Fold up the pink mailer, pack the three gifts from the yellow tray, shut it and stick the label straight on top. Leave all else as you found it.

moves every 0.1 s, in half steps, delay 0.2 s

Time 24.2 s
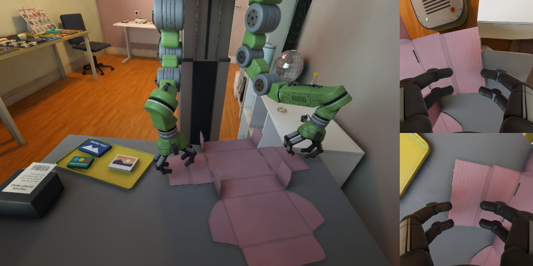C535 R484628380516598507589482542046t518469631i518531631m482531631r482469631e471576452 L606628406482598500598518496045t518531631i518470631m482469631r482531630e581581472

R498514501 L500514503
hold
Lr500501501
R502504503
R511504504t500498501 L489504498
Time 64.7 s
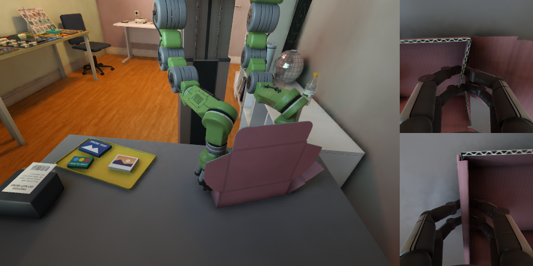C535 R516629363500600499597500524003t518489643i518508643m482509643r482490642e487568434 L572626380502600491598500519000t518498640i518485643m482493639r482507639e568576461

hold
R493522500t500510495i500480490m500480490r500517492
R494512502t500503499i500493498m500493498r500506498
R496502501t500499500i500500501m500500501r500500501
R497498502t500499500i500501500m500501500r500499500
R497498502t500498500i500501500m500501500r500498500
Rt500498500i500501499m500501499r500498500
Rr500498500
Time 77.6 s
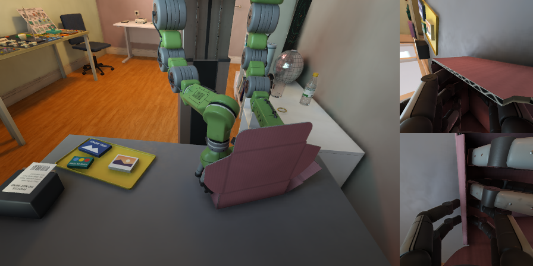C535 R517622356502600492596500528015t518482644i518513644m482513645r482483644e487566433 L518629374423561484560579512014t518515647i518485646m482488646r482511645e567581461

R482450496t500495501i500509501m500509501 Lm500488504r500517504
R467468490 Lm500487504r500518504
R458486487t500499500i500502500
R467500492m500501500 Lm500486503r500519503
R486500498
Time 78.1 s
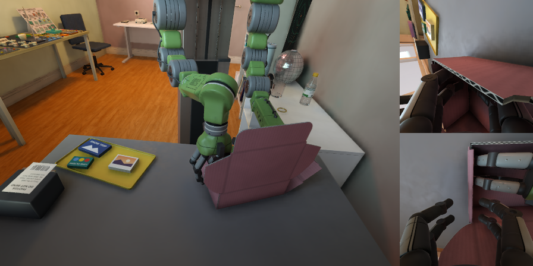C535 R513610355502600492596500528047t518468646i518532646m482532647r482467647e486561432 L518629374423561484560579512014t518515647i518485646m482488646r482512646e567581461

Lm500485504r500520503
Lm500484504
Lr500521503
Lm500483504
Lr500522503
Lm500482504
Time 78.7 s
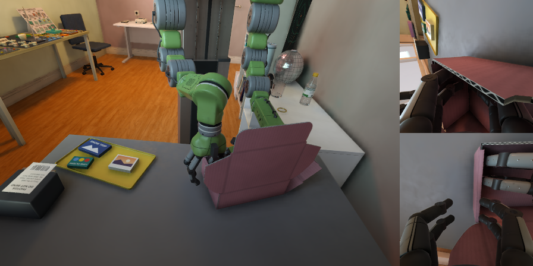C535 R510610354502600492596500528049t518467646i518532647m482533647r482467647e485560432 L518629374423561484560579512014t518515647i518485646m482488646r482512646e567581461

R498502501503500500500 Lm500481505r500523504
R493506508508500501500 Lr500524504
R487512512515502504500 Lm500480505
R488522511512502503500 Lr500525504
R495528506 Lm500481504
R500532503
R498530501 Lm500488502
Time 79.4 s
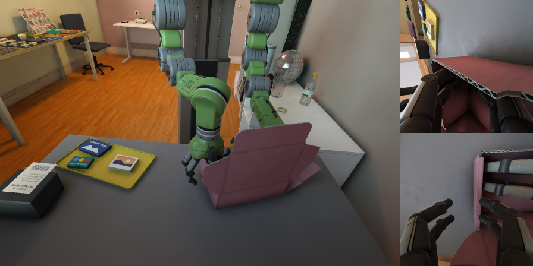C535 R508612356500600500596500527049t518467646i518532647m482533647r482467647e485559430 L518628374423561484560579511014t518515647i518485646m482483648r482514647e567581461

R498520501 Lm500492501
Lm500494501
Lm500497500
Lm500499500
Lm500500499r500521503
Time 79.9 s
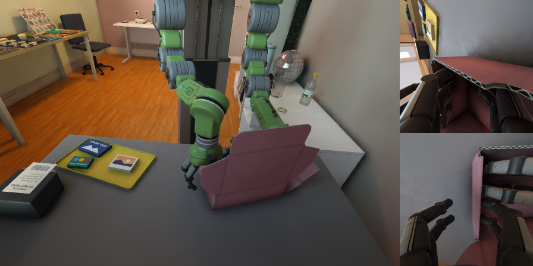C535 R508618357500600500596500527049t518467646i518533647m482533647r482467647e485562430 L517628374423561484560579511014t518515647i518485646m482476649r482516647e567581461

Lm500502499
Lm500503499r500519502
L500516507m500504500
Lm500504500r500518502
Lm500503500
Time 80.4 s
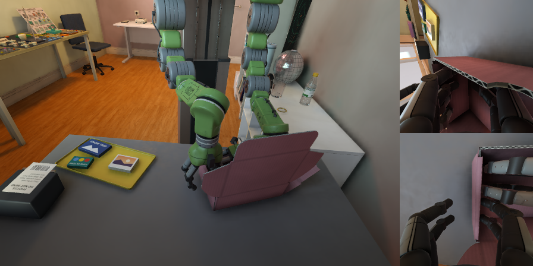C535 R508618357500600500596500527049t518467646i518533647m482533647r482467647e485562430 L517628374423561484560579511014t518515647i518485646m482479647r482517648e566581461

R500500500 Lm500503500r500518503
hold
hold
Lm500501500r500517503
hold
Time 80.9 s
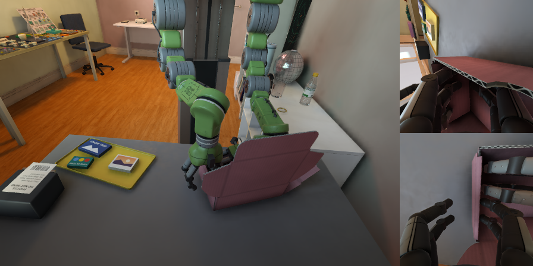C535 R508618357500600500596500527050t518467646i518533647m482533647r482467647e485562430 L517628374423561484561579511014t518515647i518485646m482485647r482516647e567581461

R503500498497500500500t500504500r500505500
R514500495490500497500 Lr500516503
R518502491488500497500t500504500r500505500 Lm500499500
R518506491490500497500t500504500r500505500
R515514494t500504500r500505500 Lr500516502
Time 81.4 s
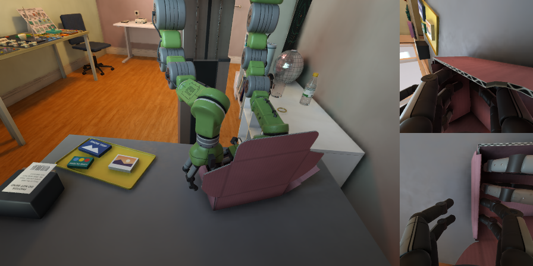C535 R509618356501600498596500527047t518470646i518533647m482533647r482470647e485562431 L517628374423562484561579511014t518515647i518485646m482486647r482516647e567581461

R513520498497500500500t500504500r500505500 Lr500515502
R510524503t500504500r500505500 Lm500498500
R508524504t500504500r500505500
R505520504t500504500r500505500 Lm500498501
R504518502t500504500r500505500
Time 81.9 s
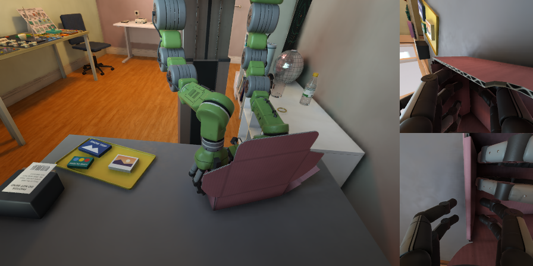C535 R513622354502600493596500527041t518476646i518533647m482533647r482477647e486565432 L518628374423562484561579511014t518515647i518485646m482486646r482515647e567581461

R501514502t500504500r500505500 L499510506m500497501
R500510500t500504500r500505500 L498500504m500497501
R498510501t500504500r500505500 L496494501r500515503
R498508501t500504500r500505500 L492496499
R500506503t500504500r500505500 L490500497m500496502r500510502
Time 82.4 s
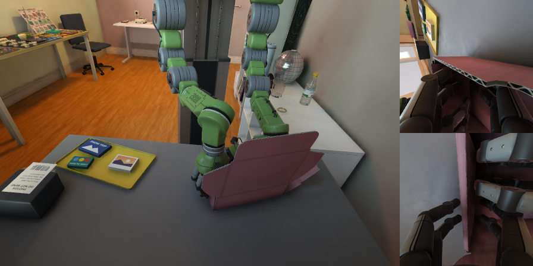C535 R514626355502600493596500527035t518482646i518533647m482533647r482484647e486567432 L517628374423562484561579511014t518515647i518485646m482486646r482517647e566580460

Rt500504500r500505500 L489504498m500495502r500506501
Rt500504501r500501500 L490510500r500504500
Rt500504498i500492498m500492498r500509496 L491520502m500494502r500502500
R501502502t500513493i500478494m500478494r500523488 L494524502r500501500
Rt500522488i500467488m500466488r500534480 Lm500495502r500502501
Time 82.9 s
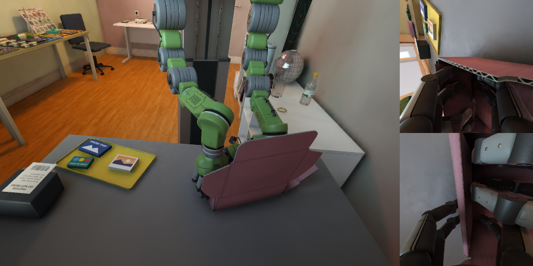C535 R514628355502600493596500527031t518486647i518533647m482533647r482487648e486567432 L516627373423562484560579512014t518515647i518485646m482487646r482522649e566580459

Rt500522488i500470488m500470488r500534479 Lr500504501
R507496502t501520490i500480492m500479491r500530482
Ri500482493m500479491
hold
Ri500482492 Lr500509502
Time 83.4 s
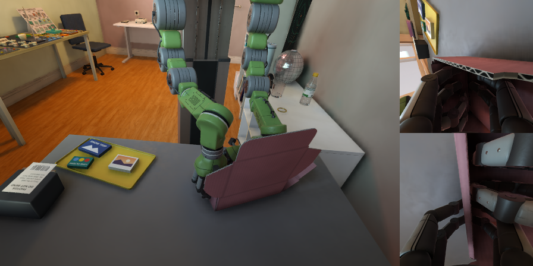C535 R513628354502600493596500527003t518494644i518513641m482515642r482496644e486568432 L516628372423562484561578512014t518515647i518485646m482485647r482513646e566580459

R507496502500498497500t500510495i500490496m500489496r500515492
R507498500500492497500t500500499i500499500m500499500r500500499
R508498497500490497500t500499500i500501500m500501500r500499500 Lr500510503
R506498498500492500500t500499500i500501500m500502500r500499500
R503484498t500499500i500502500m500503500r500500499
R503460498t500498499i500503500m500503500r500500499 Lr500511503
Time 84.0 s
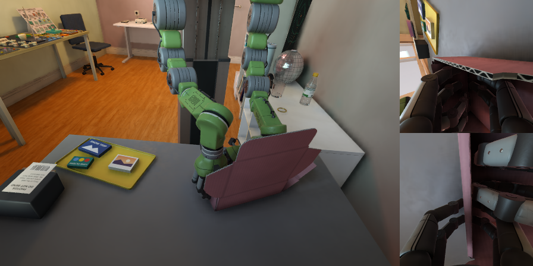C535 R513628354502600493595500531006t518491645i518514643m482515643r482492646e486567431 L516628372423562484561579512014t518515647i518485646m482485647r482513646e566580459

R502438499t500489500i500509502m500509502r500490499e501480494 Lm500497501
R501432502t500486501i500510503m500509503r500485500e501478494 L494512505
R496438508506500501500t500489502i500508503r500484500 Le499504496
R490444517512500503500i500503502m500503502r500492501 Lr500512502
R489460518514500505500i500500501m500499501r500498500
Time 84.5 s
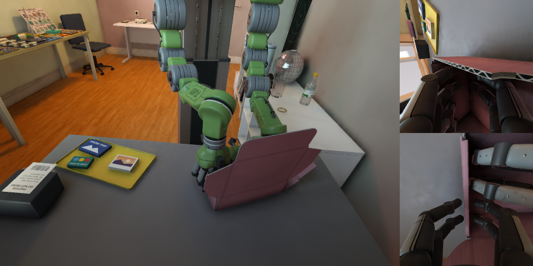C535 R514618354502600493595500533024t518482645i518521644m482523644r482484646e487564431 L516628372423562484561579512014t518515647i518485646m482485647r482513647e566580459

R493480510i500498501m500497501r500501501 Lm500497500
hold
Rr500501500 Lr500513503
Rr500501500
Lr500514503
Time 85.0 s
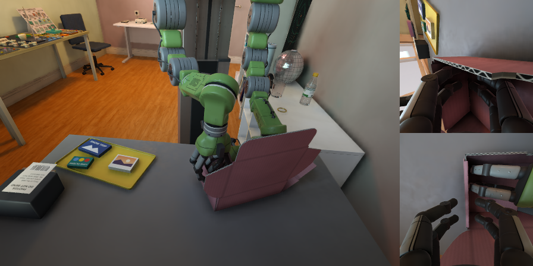C535 R513609357500600500595500533031t518477647i518524646m482524647r482476647e487558429 L515628372423562484561579512014t518515647i518485646m482485646r482513646e566581459

hold
Lr500514503
Lm500497502r500515503
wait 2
R498500501 Lr500515503
hold
Lr500515503
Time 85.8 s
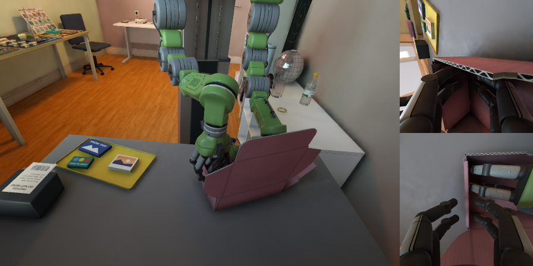C535 R513610357500600500595500533030t518477647i518523647m482523647r482477647e487558429 L515628372423562484561579512014t518515647i518485646m482485647r482514646e566581459

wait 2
Rt500505500i500495500m500495500r500505500 Lr500516503
hold
Rt500505500i500495500m500495500r500505500
Rt500505500i500495500m500495500r500505500 Lm500496501
Rt500505500i500495500m500495500r500505500
Rt500505500i500495500m500495500r500505500
Rt500505500i500495500m500495500r500505500
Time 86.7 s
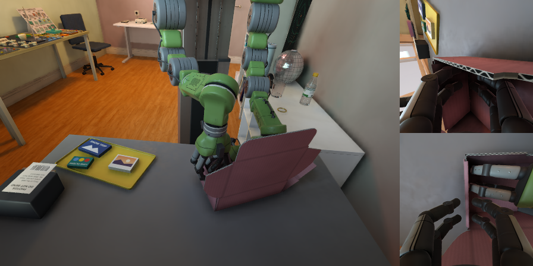C535 R513610357500600500595500533019t518482647i518518647m482518647r482482647e487558429 L515628372423562484561579512014t518515647i518485646m482485647r482514646e566581459

Rt500505500i500495500m500495500r500505500
Rt500505500i500495500m500495500r500505500
Rt500505500i500495500m500494500r500506500 Lr500517503
Rt500505500i500495500m500494500r500506500
Rt500501499i500499499m500498499r500502499
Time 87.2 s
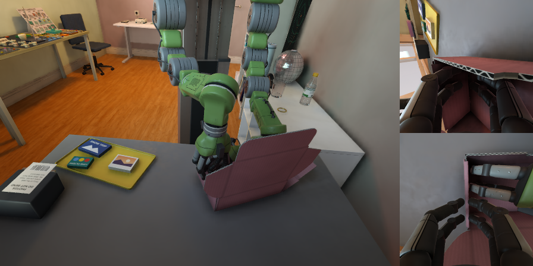C535 R513610357500600500595500533004t518490647i518510647m482511647r482490647e487558429 L515628372423562484561579512014t518515647i518485646m482485647r482514646e566581459

R500506500t500507497i500489495m500489495r500510495 Lm500495501
R501514502t500516492i500477488m500478488r500522488 Lr500517503
R504522502t500523487i500468480m500468480r500532480 Lr500517504
R501524502t500517491i500475486m500475486r500525486 Lm500495502
R500526500t500509495i500485493m500486493r500514493
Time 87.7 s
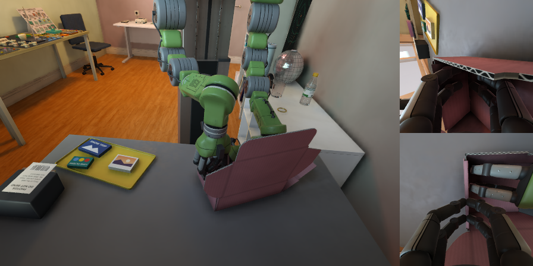C535 R513611357500600500595500533000t518495646i518506646m482505646r482494646e487559429 L515628372423562484561579512014t518515647i518485646m482485646r482514647e566581459

R498532501t500501499i500496498m500496498r500504498
R498536501t500500499i500497499m500497498r500502499
R498536501t500505497i500493497m500492496r500507497 Lr500514502
Rt500507497i500491497m500490496r500509498 Lm500494502
Rt500508497i500489496m500488495r500510497
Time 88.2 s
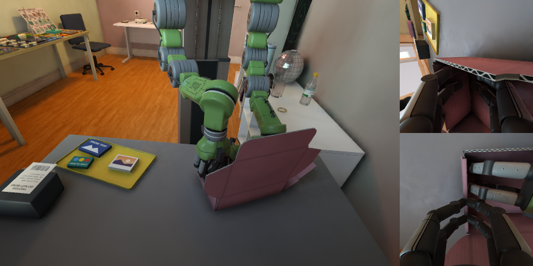C535 R513614357500600498595500533000t518494646i518506645m482507646r482495644e487561429 L515628372423562484561579511014t518515647i518485646m482486646r482517648e566580458

Rt500509497i500488496m500487495r500512497 Lr500513501
R498526501t500510496i500486495m500485494r500513496 Lm500494502
R498512501t500510495i500485494m500484493r500514495 Lr500512501
R498502501t500512495i500483493m500482492r500516494 Lm500493502
R498496501t500513494i500482491m500481491r500517493 L498514504502502503500
R498494501t500509496i500486494m500486494r500513495
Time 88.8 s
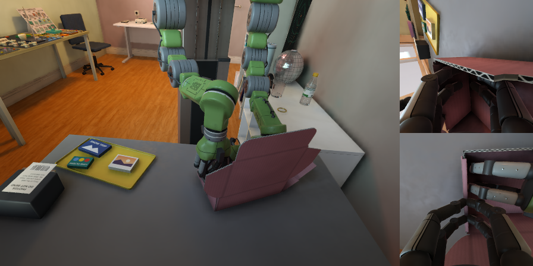C535 R513613357500600499595500532000t518495646i518506646m482506646r482495644e487560429 L515628372423561484561579511014t518515647i518485646m482486647r482515647e566581459

Rt500505498i500492497m500492497r500507498
R498496501t500506498i500491497m500490496r500508497
Rt500507497i500489496m500489495r500510496
Rt500508496i500487495m500487494r500512495 Lm500495501r500515503
Rt500510495i500486493m500485493r500513494 Lr500515504
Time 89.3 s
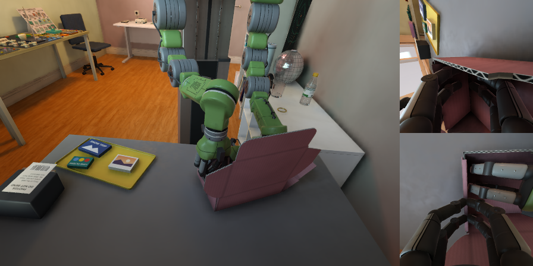C535 R513613357500600500595500533000t518495647i518506646m482507647r482495646e487559429 L515628372422561484560579511014t518515647i518485646m482484647r482514646e566581459

Rt500511495i500485492m500484492r500514493 Lr500516504
Rt500511494i500484491m500483491r500515492 L498500501500500500500
Rr500516492 Lm500495502
Rt500512493i500483491m500482490r500516491
Rt500512493i500482490m500481489r500517490 L500504503r500512502
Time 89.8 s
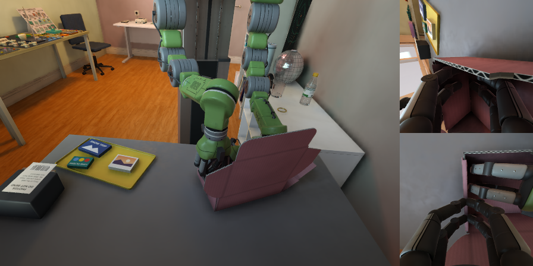C535 R513612357500600500595500533000t518495647i518505646m482506647r482496646e487559429 L515628372422561484560579511014t518515647i518485646m482485646r482515647e566581459

Rt500512492i500482489m500480488r500518489 Lr500511502
Rt500509494i500486492m500485491r500513492 L501506504
Rt500502498i500497498m500495497r500503498 L499514508503500500500r500510501
R501498504t500500499i500500499m500498498r500500499 L497522512504502502500r500509501
L497524512r500509501
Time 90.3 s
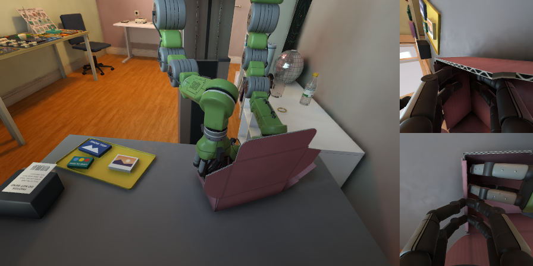C535 R513612357500600500595500533000t518494645i518505645m482506646r482496645e487559429 L515628372422561484560580510014t518515647i518485646m482485647r482518648e566581459

Lr500510502
Ri500498500
Rt500495501i500505502m500504501r500494502 Lm500499500
Rt500498501i500502502m500501501r500497502 Lr500514503
Ri500500501m500501501 Lm500500499r500515503
Rm500499501
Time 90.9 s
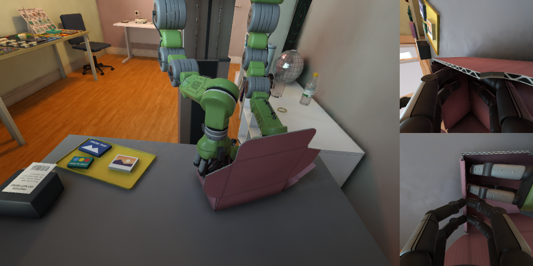C535 R513612357500600500595500533000t518492645i518507646m482508646r482493645e487559430 L516629372422560484560580510014t518515647i518485646m482482648r482512646e566581459

Rt500502500i500497500m500498500r500502500 Lm500500501r500516503
Rt500502500m500497500r500503500 Lm500500501
Rt500503501i500498500r500503500 Lr500517504
Rm500498500r500503500 L494518509506500501500
Rt500503498i500492497m500493497r500506497
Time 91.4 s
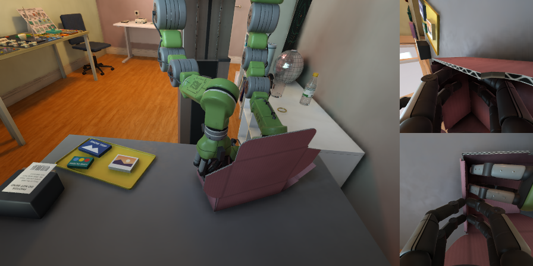C535 R513612357500600500595500533000t518492646i518507647m482507647r482492647e487559430 L516629372422560484560580510014t518515647i518485646m482484647r482513646e566581459

R497504500t500513493i500478489m500479489r500520489 Lm500499500r500517503
R493512498t500516491i500475486m500476486r500524486 Lr500517503
R492514496t500508496i500487493m500487494r500513494 Lr500518503
Rt500502499i500495498m500496498r500504499 L496518511
Rt500501499i500495498r500503499
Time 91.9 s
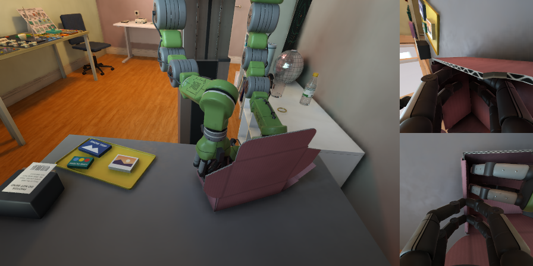C535 R513613357500600500595500533000t518494646i518505647m482505646r482495645e487560430 L515628372422561484560580510014t518515647i518485646m482485646r482513647e566581459

Rt500501499i500495498m500496498
R497510500m500496498 Lm500498501r500518503
Rr500504498 Lt500505499i500496500m500493501r500524502
Lm500492501r500525502
Lt500504500i500496500m500491501r500526502
Lm500491501r500527502
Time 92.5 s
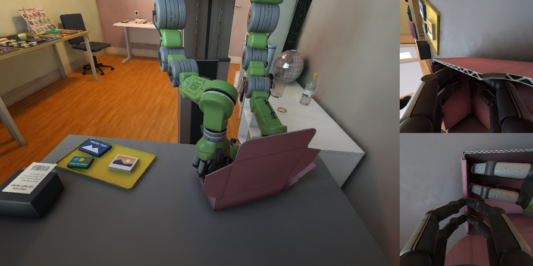C535 R513613357500600500595500533000t518492646i518505646m482506646r482493646e487560429 L515628373422560484560580510015t518516647i518484646m482486646r482514646e566581459

Rm500496498r500503498 L497520510506500498500m500491502r500527503
L496520508508500494500m500491502r500528503
R496514498 L496520508508500494500m500491502r500529503
R496520498 Lm500491503r500529503
R494528499m500497499 L497522510506500498500m500490503r500529503
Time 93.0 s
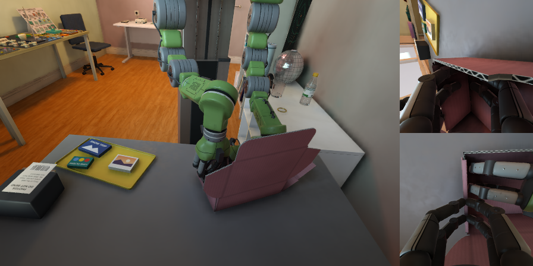C535 R513613357500600500595500533000t518493646i518506646m482506646r482493646e487560429 L515628372423562484561578510022t518519646i518480646m482483645r482515646e566580459

R494536499t500506497i500490496m500491496r500510496 Lr500529503
R494540499t500515492i500477488m500478488r500522488 L498522507m500489503r500529503
Rt500519490i500472485m500474485r500527485 Lm500489503r500529502
Ri500471484m500473484r500528484 Lr500529502
Rt500519490i500470483m500471483r500530483 Lm500488503
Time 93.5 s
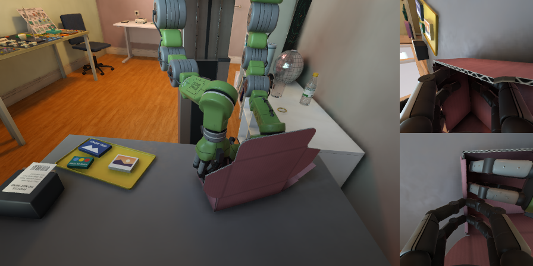C535 R513614357501600499595500533000t518494645i518505645m482505645r482493645e487560429 L515628373424563484563577511023t518519647i518480647m482482646r482518647e565580458

Rt500520489i500469482m500470482r500531482
Rt500486501i500500501m500501500r500494499
Lm500487504
Rt500486502m500499500 Lr500529502
Rt500491501i500501501m500501501r500494499 Lm500486504
Rt500497501r500492501 Lr500530502
Rr500490502
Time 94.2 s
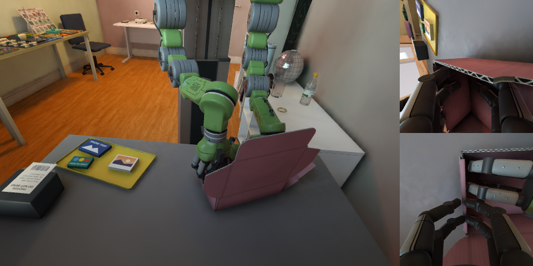C535 R514614357501600499595500533006t518482646i518504643m482504643r482490643e487561429 L515628373424563484563577511023t518519647i518480647m482482646r482518647e565580458

Lm500486503
Lm500485503
hold
hold
R489532496507500490500 Lm500484503r500531502
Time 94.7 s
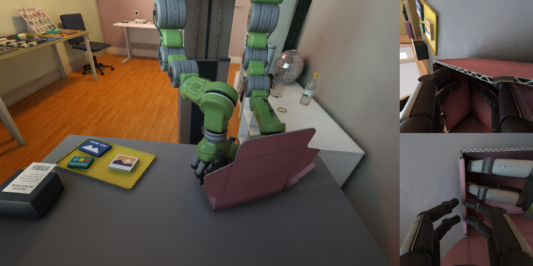C535 R514615357501600498594500533008t518479647i518503642m482503642r482480645e487561429 L515628373424563484562577511023t518519647i518480647m482482646r482518647e565580458

R489532496512500479500
R489532496514500472500
R490534497514500472500 Lr500531501
R492534499516500471500 Lm500483503
R494534499514500469500
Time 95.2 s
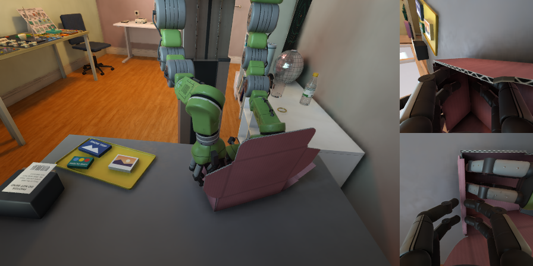C535 R513615357516599504593483533008t518479647i518503642m482503642r482480645e484560428 L515628373424564484563577511023t518519647i518480647m482482646r482519647e565580458

R497534500514500469500 Lm500482503
R498532501512500473500
R498534501510500483500 Lm500481503
R499520498r500500501
R500510500 Lr500533502
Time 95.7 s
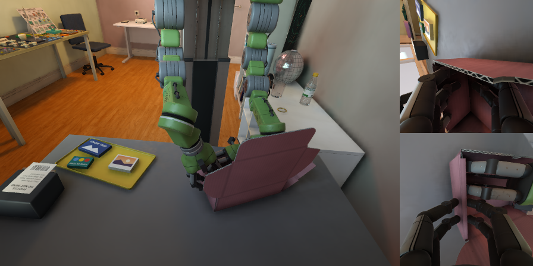C535 R513619358540591514586458530012t518479647i518507645m482507645r482480645e478561425 L515628373424564484563577511023t518519647i518480647m482481646r482518646e565580459

R501508502 Lm500482504
R500506500t500500499r500501500
Rt500501499r500502500 Lm500481504
Lr500534502
Rt500501499r500503499
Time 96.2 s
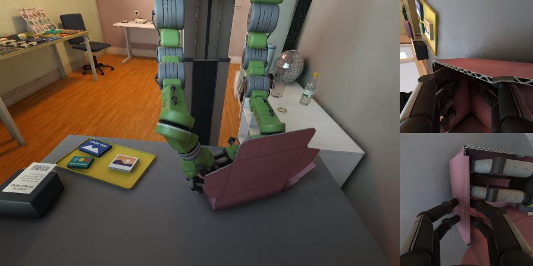C535 R514620357541590514585456530011t518479647i518506645m482506645r482479645e477562424 L515628373424564484563577511023t518519647i518480647m482481646r482518646e565580459

Rt500502499
Lr500535502
R500502500r500503499 Lm500480504
R502504499
Lr500535502
hold
Lr500535502
Lr500535502
Rt500500501r500499500 Lm500479505
Rt500501500i500500501m500500501r500501500
Rt500499500i500501500m500501500r500499500 Lr500535501
Rt500498500i500502500m500502500r500499500 Lm500478504r500535501
Rt500497500i500503500m500503500r500497500
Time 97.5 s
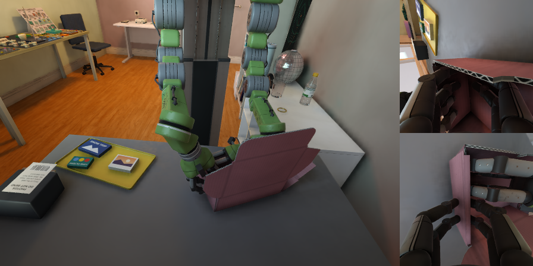C535 R514621357541590514585456530011t518479646i518506645m482506646r482480645e477562424 L515628373424563484563577511023t518519647i518480647m482482647r482519647e565580459

Rt500497500i500504500m500504500r500497500
Rt500491500i500514501m500514501r500489501 Lm500477504
Rt500487500i500523501m500523501r500486501
Rt500490500i500521501m500521501r500489501
Rt500496501r500495501
Rt500501501r500500501 Lm500476504
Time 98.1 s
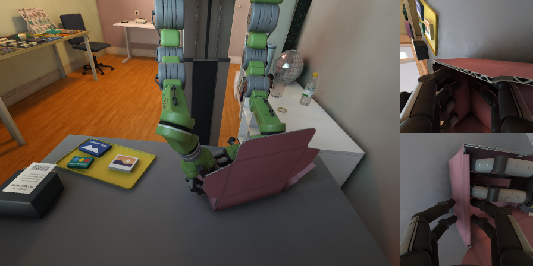C535 R514621357541590514585456530032t518470646i518519646m482519646r482471646e477562424 L515628373424563484562577511023t518519647i518480647m482482647r482519647e565580459

Ri500503500
Rm500501500 Lr500535500
R499498498m500501500r500501500 Lm500476503
R495490496498500507500 Lm500475503
R489478496493500518500
R486470495492500526500
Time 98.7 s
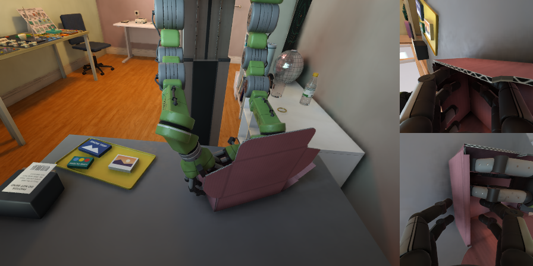C535 R514621357541590514585456530050t518467647i518533646m482532647r482467647e477562424 L515628373424563484562577511023t518519647i518480647m482482647r482518647e565580459

R485468494490500530500 Lr500537501
R484472492490500530500
R482478493488500531500
R481482492490500530500
R478488491490500530500 Lm500475504r500538501
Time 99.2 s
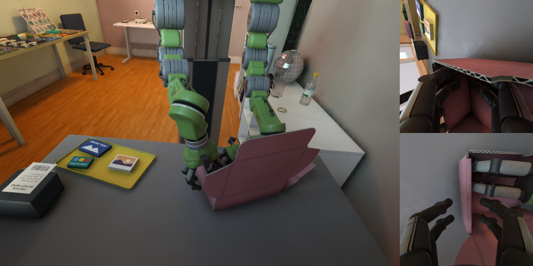C535 R510614356522597507592477532050t518467647i518533646m482533647r482467647e481559426 L515628373424563484563577511023t518519647i518480647m482481646r482518647e565580459

R482492493492500523500
R489498496495500514500
R496500498 Lt501501500
Lr500539501
hold
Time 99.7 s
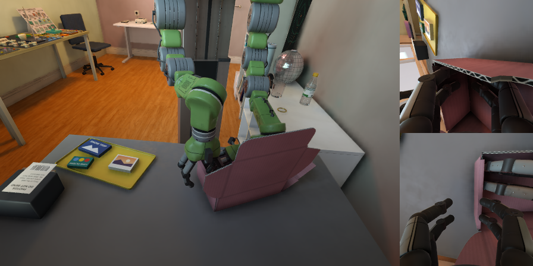C535 R505611354500600500594500533050t518467647i518533646m482533647r482467647e484558427 L515628373424563484562577511023t518519647i518480647m482481646r482518647e565580459

hold
R497506500 Lm500474504
R496512498 Lr500540501
R497518500 Lt499500500
R499522498
R500530500
